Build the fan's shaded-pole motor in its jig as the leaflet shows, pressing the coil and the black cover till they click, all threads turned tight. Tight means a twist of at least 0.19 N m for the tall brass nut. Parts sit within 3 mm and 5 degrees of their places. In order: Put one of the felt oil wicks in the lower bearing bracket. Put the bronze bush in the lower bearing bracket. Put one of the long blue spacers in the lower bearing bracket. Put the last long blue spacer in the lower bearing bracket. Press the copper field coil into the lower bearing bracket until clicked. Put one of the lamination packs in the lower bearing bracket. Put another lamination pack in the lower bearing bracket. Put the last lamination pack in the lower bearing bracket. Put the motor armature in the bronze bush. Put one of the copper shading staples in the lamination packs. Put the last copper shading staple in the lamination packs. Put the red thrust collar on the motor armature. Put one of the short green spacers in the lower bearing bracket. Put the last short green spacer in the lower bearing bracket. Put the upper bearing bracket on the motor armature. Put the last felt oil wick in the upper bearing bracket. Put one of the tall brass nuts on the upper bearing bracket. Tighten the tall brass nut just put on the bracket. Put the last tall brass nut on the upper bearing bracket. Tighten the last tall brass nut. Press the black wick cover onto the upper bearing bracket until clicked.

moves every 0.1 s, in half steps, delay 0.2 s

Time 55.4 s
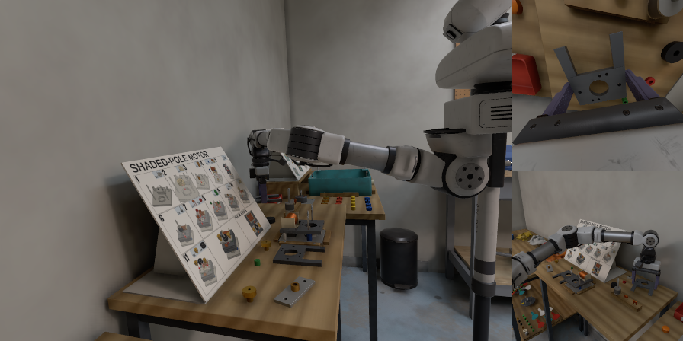C508 R504563519500600500490500400094e532508431

R533448435499602498500e500498435
R531462432499602498500
R528468429499602498500
R527476427500602500500
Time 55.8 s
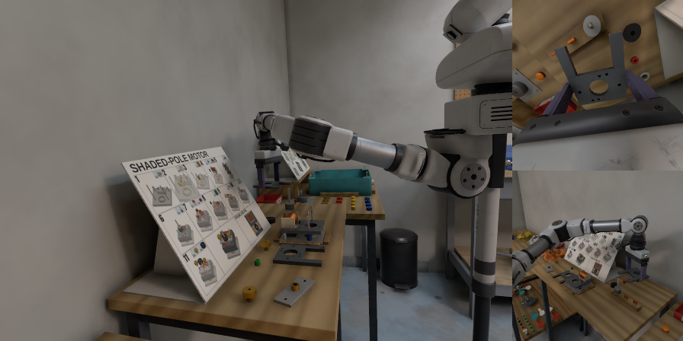C508 R512550506500600501423501436094e532507418

R525480428500602500500
R525486428498602501500e511502432
R522490427498602501500e516496432
R522492425498602501500e520496430
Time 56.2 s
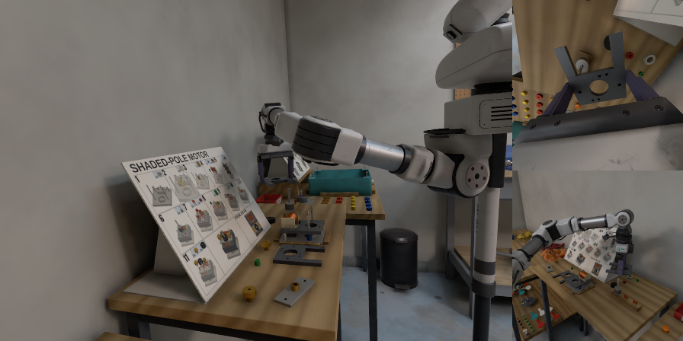C508 R516546493501600501400501493094e533508405

R523496424499602498500e523496429
R523498424499602498500e527500427
R523500422500602500500e532496425
R523504418498602501500e540494421
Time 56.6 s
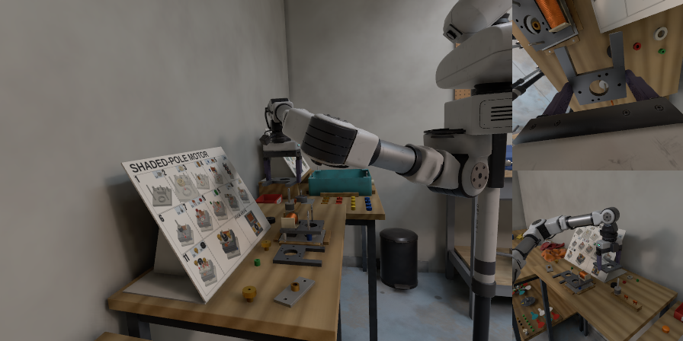C508 R521545478501600501420500559094e538508390

R523508413498602501500e543500420
R525512408497600499500e551502416
R524516406499594498500e554512415
R523520413500578500500e559506421
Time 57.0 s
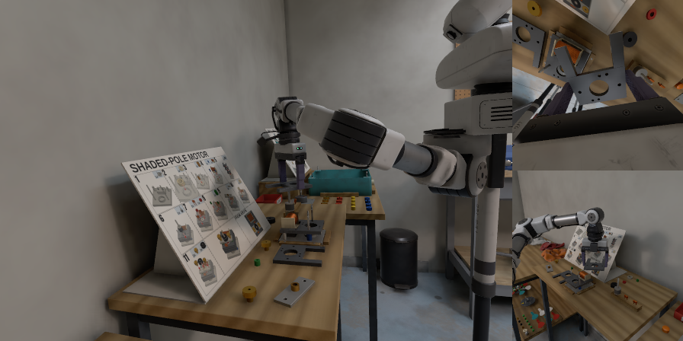C508 R526546462501600500477500597094e546508374

R521522428500562500500e552512434
R514522452498538501500e532514459
R509522476498518501500e514516478
R503514492500506500500
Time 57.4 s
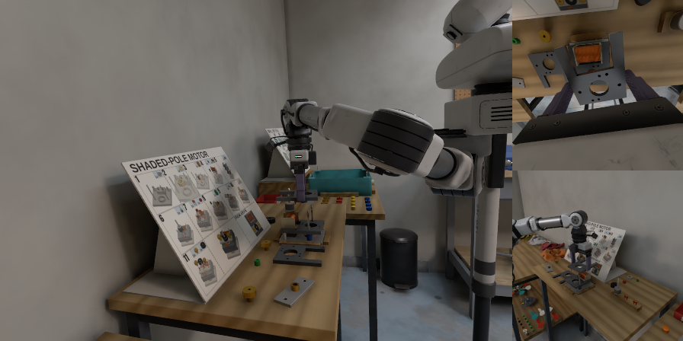C508 R530551446501600501528499596094e556511360

hold
R500498500
hold
hold
